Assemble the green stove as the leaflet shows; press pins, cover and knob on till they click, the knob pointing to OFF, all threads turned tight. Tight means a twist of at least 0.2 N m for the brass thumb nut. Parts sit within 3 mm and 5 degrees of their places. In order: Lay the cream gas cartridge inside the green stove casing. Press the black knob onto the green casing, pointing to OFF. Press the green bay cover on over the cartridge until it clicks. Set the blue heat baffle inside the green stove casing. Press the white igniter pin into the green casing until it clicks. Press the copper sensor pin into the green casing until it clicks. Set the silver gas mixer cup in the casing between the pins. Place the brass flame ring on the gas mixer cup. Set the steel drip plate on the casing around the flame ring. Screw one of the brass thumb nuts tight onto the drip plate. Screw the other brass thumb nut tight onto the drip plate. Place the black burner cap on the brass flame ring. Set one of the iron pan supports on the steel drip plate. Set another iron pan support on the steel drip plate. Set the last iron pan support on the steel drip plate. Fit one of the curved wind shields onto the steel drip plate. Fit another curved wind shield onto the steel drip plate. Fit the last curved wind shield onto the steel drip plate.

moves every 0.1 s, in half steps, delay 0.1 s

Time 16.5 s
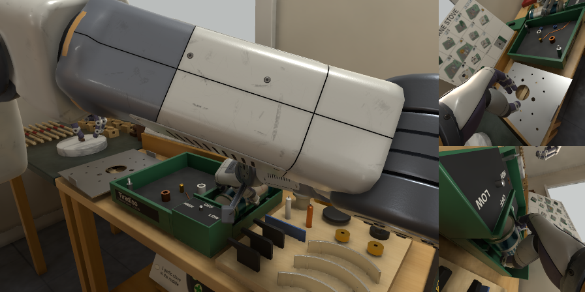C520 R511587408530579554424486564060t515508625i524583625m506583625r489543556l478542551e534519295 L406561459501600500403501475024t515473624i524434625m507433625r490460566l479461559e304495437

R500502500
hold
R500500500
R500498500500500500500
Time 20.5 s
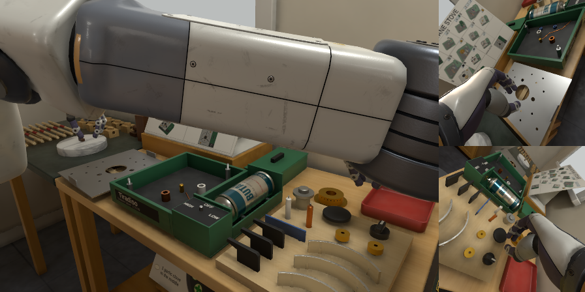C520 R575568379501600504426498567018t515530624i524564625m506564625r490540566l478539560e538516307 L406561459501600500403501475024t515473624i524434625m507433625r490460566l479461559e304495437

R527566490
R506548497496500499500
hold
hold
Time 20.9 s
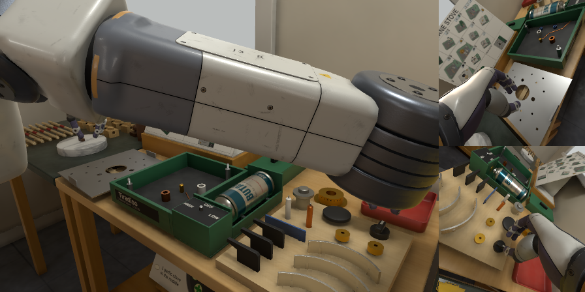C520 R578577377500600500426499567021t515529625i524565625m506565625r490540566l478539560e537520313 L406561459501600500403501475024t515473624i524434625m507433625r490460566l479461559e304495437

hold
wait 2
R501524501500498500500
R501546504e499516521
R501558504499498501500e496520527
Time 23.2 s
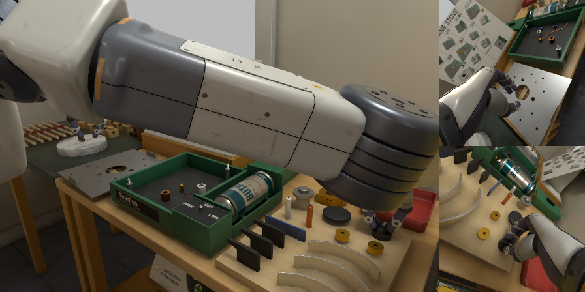C520 R578588378500600500425500566009t515532624i523557625m506555625r490540566l478539559e537524317 L406561459501600500403501475024t515473624i524434625m507433625r490460566l479461559e304495437

Rt502525491i498489496m499489494l501501497
Rt503524491i498488496m499488494r500500497
R500498500i498488495r500500497l501500498
R501476501l500500498
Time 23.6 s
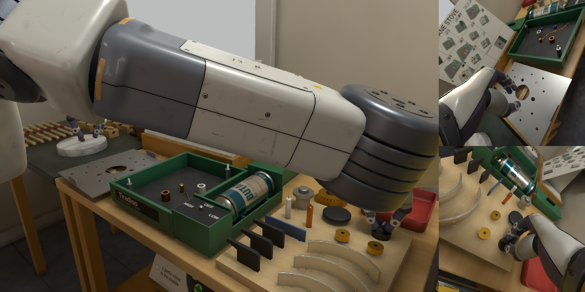C520 R578588378500600500425500566006t515534624i523556625m506555625r490541562l479540557e537524317 L406561459501600500403501475024t515473624i524434625m507433625r490460566l479461559e304495437

R499446501r500500497l500500498
R487416502
R467404502t503525490i497490496r500501497l500501498
R431426505501498499500
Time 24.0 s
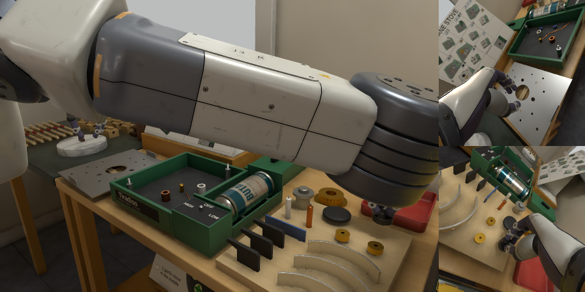C520 R577577378500600499425500566006t515533624i524555625m505555625r490540559l479540554e537520314 L406561459501600500403501475024t515473624i524434625m507433625r490460566l479461559e304495437

R394462508
R367490510499498501500t503524490i498489495r500501498l500501498
R361498510
R363500511501498501500
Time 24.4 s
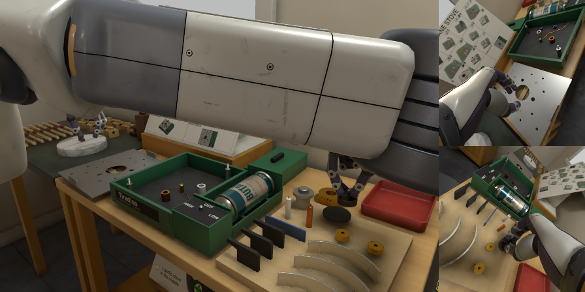C520 R556569379501600499424501566006t515534624i523556625m505555625r490542557l478541552e537511299 L406561459501600500403501475024t515473624i524434625m507433625r490460566l479461559e304495437

R363502511r500501499
R363502511
R364502510500500503500
R364500512500498503500
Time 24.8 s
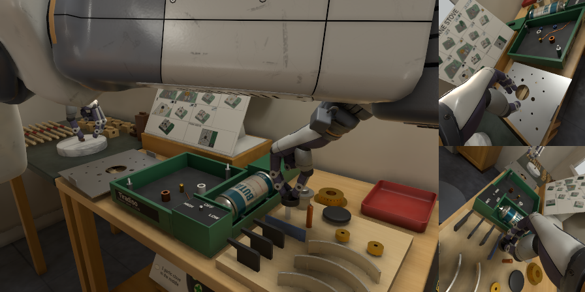C520 R530569381501600499424501565006t515534624i524556625m505555625r490543556l478542551e536500291 L406561459501600500403501475024t515473624i524434625m507433625r490460566l479461559e304495437

R366500511
R367500510
R376502509
R397504508501498501500
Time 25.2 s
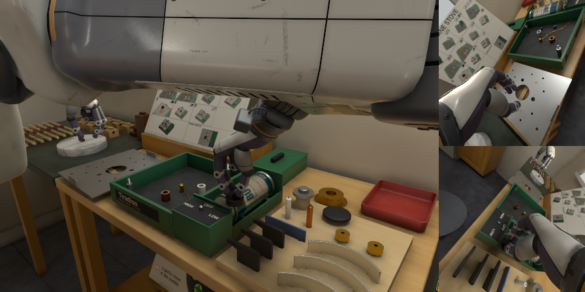C520 R503569382500600499423501564006t515534624i524556625m505555625r490543556l478542551e536500291 L406561459501600500403501475024t515473624i524434625m507433625r490460566l479461559e304495437

R425504508e504530516
R459504505e503516511
Rt502523491i497488495
hold
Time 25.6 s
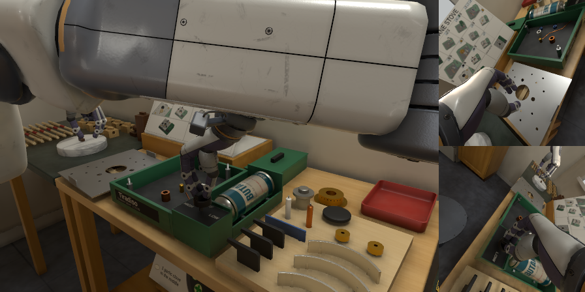C520 R490570383500600500423500563006t515534624i524556625m505555625r490543556l478542551e536507294 L406561459501600500403501475024t515473624i524434625m507433625r490460566l479461559e304495437

hold
hold
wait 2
R503500500
hold
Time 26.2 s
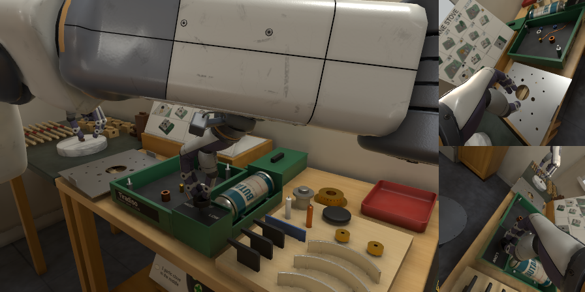C520 R490570383500600500423500563006t515534624i523556625m505555625r490543556l478542551e536507295 L406561459501600500403501475024t515473624i524434625m507433625r490460566l479461559e304495437

hold
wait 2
R499502501500498500500
R496504501499496501500
R494506503499494501500t501523491
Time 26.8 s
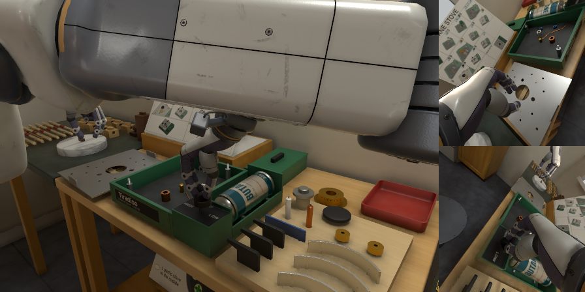C520 R490570383500600499422500563006t515534624i523556625m505555625r490543556l478542551e536507295 L406561459501600500403501475024t515473624i524434625m507433625r490460566l479461559e304495437

R494506503497494503500
R497508503499496501500
R500510500
R500514500
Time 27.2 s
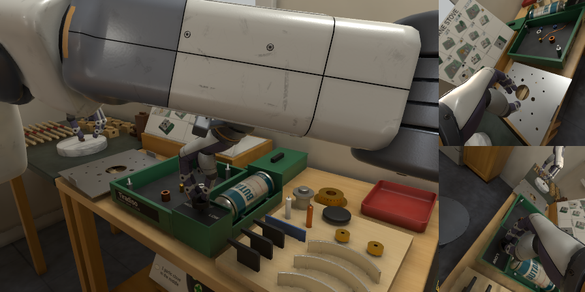C520 R489571384499600498420500560006t514534624i523556625m505555625r490543556l478542551e536510296 L406561459501600500403501475024t515473624i524434625m507433625r490460566l479461559e304495437

R500514500
R500512500
R500510500
R500508500
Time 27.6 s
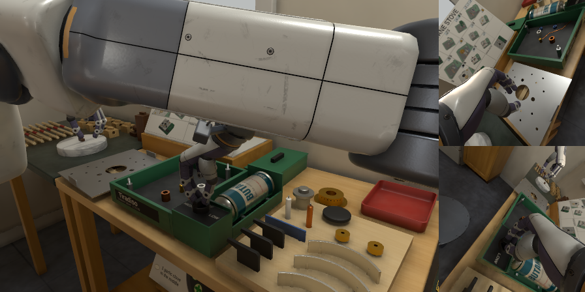C520 R489574384499600498420500560006t514534624i523556625m505555625r490543556l478542551e536511296 L406561459501600500403501475024t515473624i524434625m507433625r490460566l479461559e304495437

R500500500
hold
hold
hold
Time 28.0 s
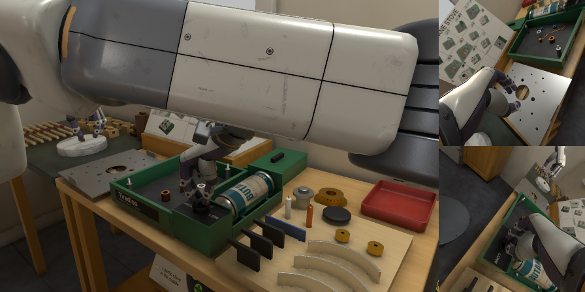C520 R489574384499600498420500560006t514534624i523556625m505555625r490543556l478542551e536511296 L406561459501600500403501475024t515473624i524434625m507433625r490460566l479461559e304495437

hold
hold
R500506500 L500500500
R500510500
R500516500
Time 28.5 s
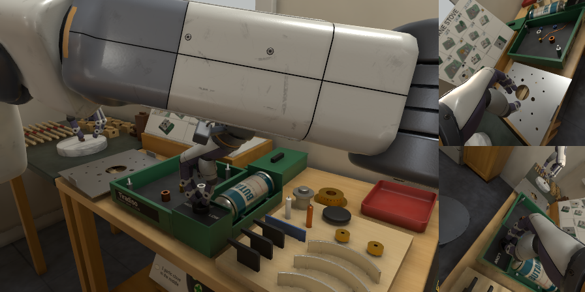C520 R489574384499600498420500560006t514534624i523556625m505555625r490543556l478542551e536511296 L406561459501600500403501475024t515473624i524434625m507433625r490460566l479461559e304495437

R500520500
R500526500
R501528501t504524490
R501528501
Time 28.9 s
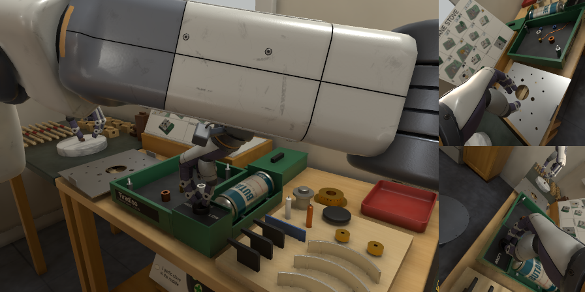C520 R489574384499600499420500560006t514533624i523555625m505554625r490543556l478542551e536511296 L406561458501600500403501476024t515473624i524434625m507433625r490460566l479461559e304495437

hold
hold
R503518500t502513496i499495498m500495497
R503510500t500500501i500501500m500500501
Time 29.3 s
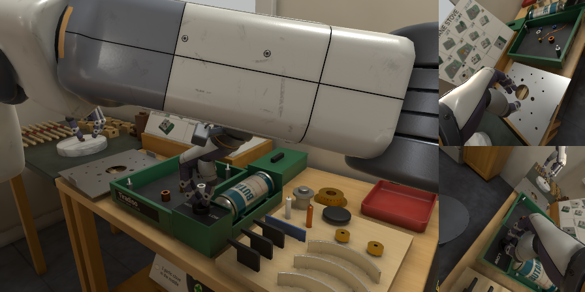C520 R489574384499600499420500560006t514533623i523555624m505554624r490543556l478542551e536512297 L406561458501600500403501475024t515473624i524434625m507433625r490460566l479461559e304495437

R503504500t500498500i500502500m500502500
R500500500t500495500i500504500m500504500
R500498500t500493500i500508500m500511500r500499502l500499501
R500494500t500493500i501509500m500512500r500497503l501498505
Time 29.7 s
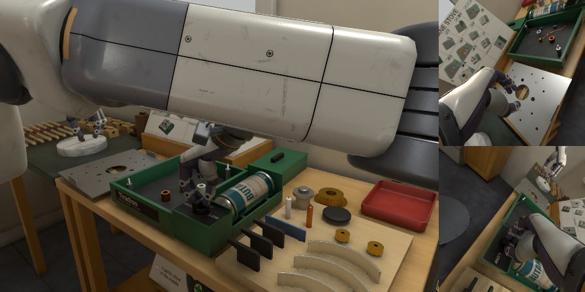C520 R489574384499600498420500560012t514530624i523558624m505557625r490543556l478542551e536511297 L406561459501600500403501475024t515473624i524434625m507433625r490460566l479461559e304495437

R500476500t501498501i501507501m501508501r500498506l500499503
R504458504r500499504l501498504
R520452528501500499500r500500503l501498503
R540464556503500497500r500500502
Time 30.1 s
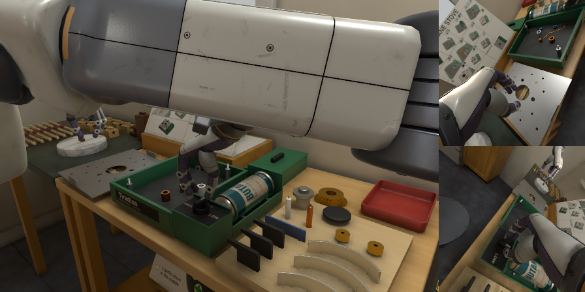C520 R490569384499600498420500560025t515526624i524566625m506567625r490540561l478539556e536510296 L406561459501600500403501475024t515473624i524434625m507433625r490460566l479461559e304495437

R560480587506502497500t500501500r500500502l500500502
R573494605507502496500r500500502
R579498614508502494500r500500502l500500501
R579500614507502493500r500500502l500500501
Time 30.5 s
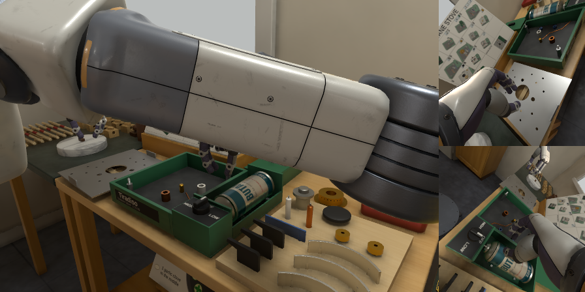C520 R502565402501600502421499561025t515527625i524566625m506567626r490540564l478539558e537520306 L406561459500600500403500475024t515473624i524434625m507433625r490460566l479461559e304495437

R579500614507502493500
R579500614507502493500e491524603
R579500614508502491500
R580502612508502491500
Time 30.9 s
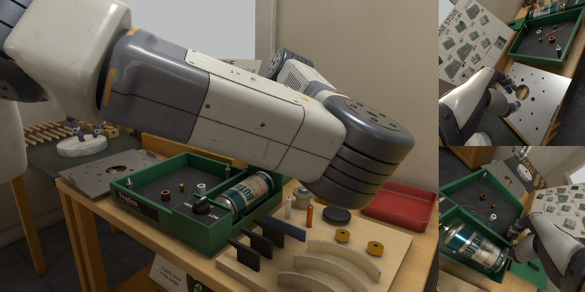C520 R517565424505600507421500562024t515527625i524566625m506567626r490540565l478539559e535529326 L406561459500600500403500475024t515473624i524434625m507433625r490460566l479461559e304495437

R579502614508504491500
R579502614508504491500
R577506610508502491500
R573512603507502493500
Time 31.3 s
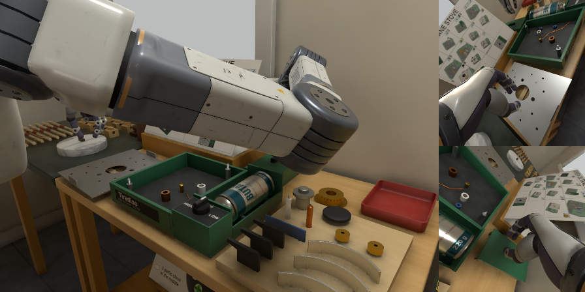C520 R532565447509599512423500563024t515527625i524566625m506567626r490540565l478539559e530529348 L406561459500600500403500475024t515473624i524434625m507433625r490460566l479461559e304495437

R553530575506502494500
R530546541
R514542514
R507520504
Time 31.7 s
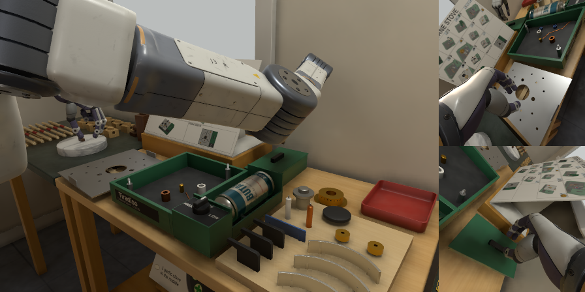C520 R541571460511598514423500564024t515527625i524566625m506567626r490540565l478539559e523525367 L406561459501600500403501475024t515473624i524434625m507433625r490460566l479461559e304495437

hold
hold
hold
R503524500500500497500
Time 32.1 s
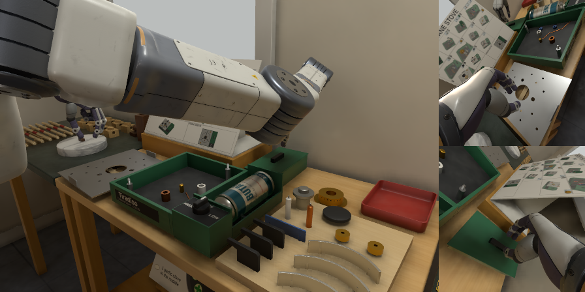C520 R541573460512598514423500564024t515527625i524566625m506567626r490540565l478539559e522525368 L406561459501600500403501475024t515473624i524434625m507433625r490460566l479461559e304495437

R504546501
R501558501
R501548501
R500530500
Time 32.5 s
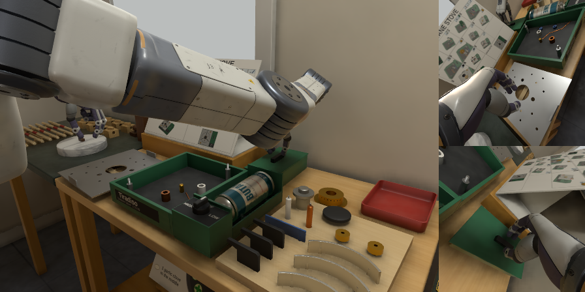C520 R542582460513598514423501564024t515527625i524566625m506567626r490540565l478539559e519528369 L406561459501600500403501475024t515473624i524434625m507433625r490460566l479461559e304495437

R500512500
hold
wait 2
Rt500505500i500495500m500495500
hold
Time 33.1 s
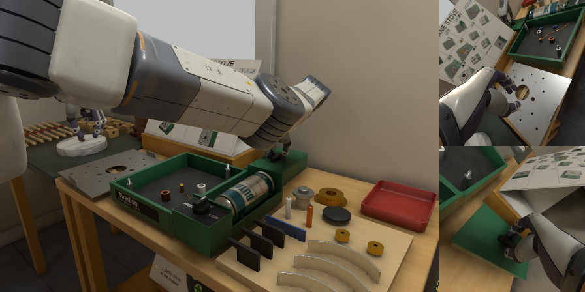C520 R542583460513598514423501564024t515527625i524566625m506567626r490540565l478539559e519528370 L406561459501600500403501475024t515473624i524434625m507433625r490460566l479461559e304495437

Rt500505500i500494500m500494500
Rt500505500i500494500m500494500
Rt500505500i500495500m500494500
Rt500500499i500494500m500494500
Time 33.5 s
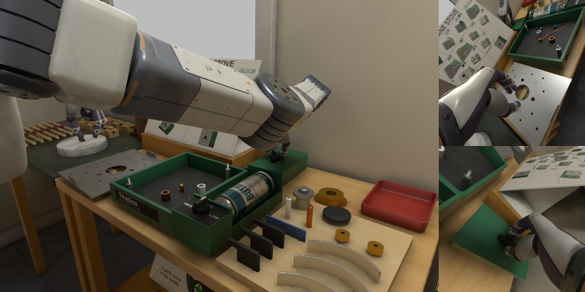C520 R542583460513598514423501564013t515532625i524560626m506560626r490540565l478539559e519528370 L406561459501600500403501475024t515473624i524434625m507433625r490460566l479461559e304495437

Rt500505499i500497499m500497499
Rt501512496i499495498m500495497r500500498l501501499
Rt502521493i498494497m499494496r500500497l501501497
Rt502521493i498492497m499492496
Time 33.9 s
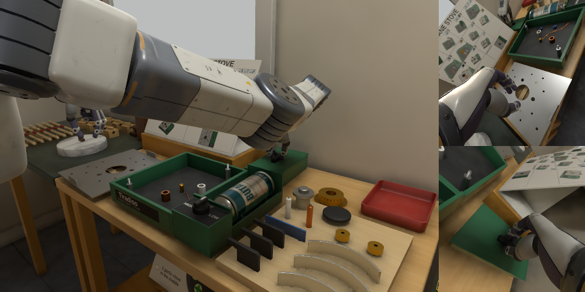C520 R542583460513598514423501564010t515532625i524557626m506558626r490540565l479539559e519528370 L406561459501600500403501475024t515473624i524434625m507433625r490460566l479461559e304495437

Ri498491497m499491496r500500497
Rr500500497l500500498
R500486500l500500498
R500460500i499490496r500500497l500501498
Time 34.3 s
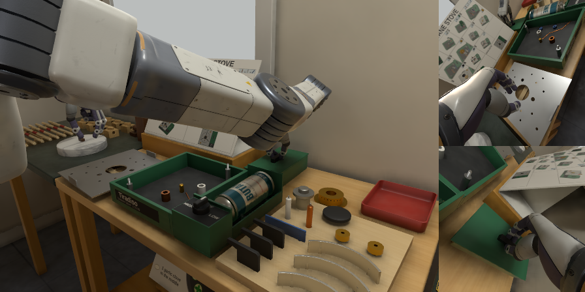C520 R542583460513598514423501564009t515534624i523558626m506558626r490540561l479540556e519528370 L406561459501600500403501475024t515473624i524434625m507433625r490460566l479461559e304495437

R500428500
R500400500r500501497l500501498e525464486
R494388489e532464473
R481388470e538474453
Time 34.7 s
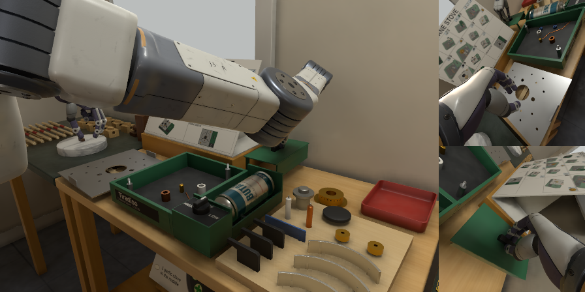C520 R542572460513598514423501564009t515534624i524558625m506558626r490540559l479541553e522525368 L406561459501600500403501475024t515473624i524434625m507433625r490460566l479461559e304495437

R464416442r499501499l500501498e542498420
R448452413
R435482392
R431496385500502500500r500501499
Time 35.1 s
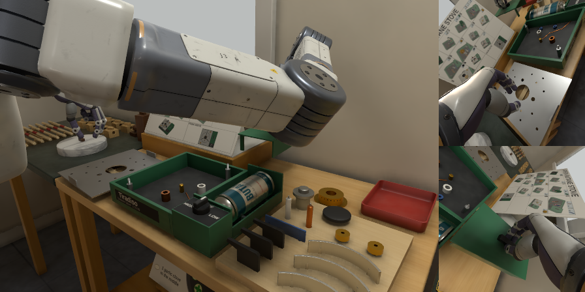C520 R536555450514598515423501564009t515534624i524558625m506558626r490541557l478542551e530523354 L406561459501600500403501475024t515473624i524434625m507433625r490460566l479461559e304495437

R428500385
R428500385500502503500
R430502386
R431504387
